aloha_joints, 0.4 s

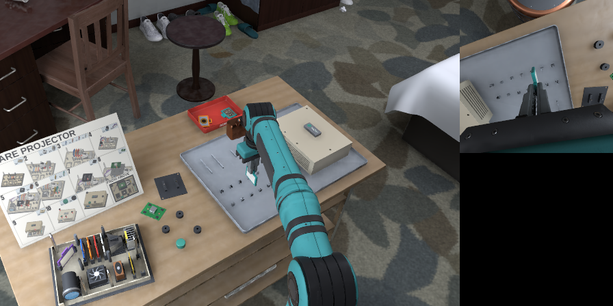R joints 46 -9 108 0 81 -21, 408 -366 169, 0 -1 -100, 44 90 -1, 5. Camera -11 498 1216, 35 -60 -72, -83 -55 6
[0.811, -0.156, 1.881, -0.004, 1.409, -0.361, 0.04]

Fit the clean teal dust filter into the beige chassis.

[0.607, -0.259, 1.988, 0.003, 1.413, -0.114, 0.00]
